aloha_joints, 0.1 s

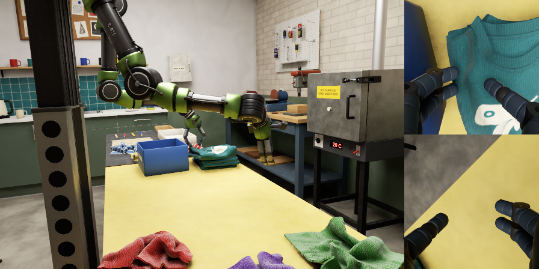R joints 17 17 64 63 -71 80, 640 -248 965, 31 25 -92, -40 -84 -36, 56, tips 0 -37 146, 12 36 147, -12 36 147. L joints 19 -13 97 18 -44 153, 436 312 910, 4 0 -100, 100 0 4, 29, tips 0 24 145, 12 -23 147, -12 -23 147. Torso joints 836. Base. Camera 270 -1244 1227, 13 98 -17, 99 -14 -4
[0.323, -0.227, 1.692, 0.312, -0.773, 2.674, 0.23, 0.000, 0.024, 0.145, 0.012, -0.023, 0.147, -0.012, -0.023, 0.147, 0.299, 0.301, 1.125, 1.105, -1.240, 1.390, 0.45, 0.000, -0.037, 0.146, 0.012, 0.036, 0.147, -0.012, 0.036, 0.147, 0.836, 0.000, 0.000, 0.000]

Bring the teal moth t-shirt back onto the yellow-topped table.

[0.335, -0.253, 1.757, 0.314, -0.777, 2.684, 0.23, 0.000, 0.024, 0.145, 0.012, -0.023, 0.147, -0.012, -0.023, 0.147, 0.299, 0.302, 1.124, 1.105, -1.240, 1.390, 0.44, 0.000, -0.037, 0.146, 0.012, 0.037, 0.147, -0.012, 0.037, 0.147, 0.836, 0.000, 0.000, 0.000]
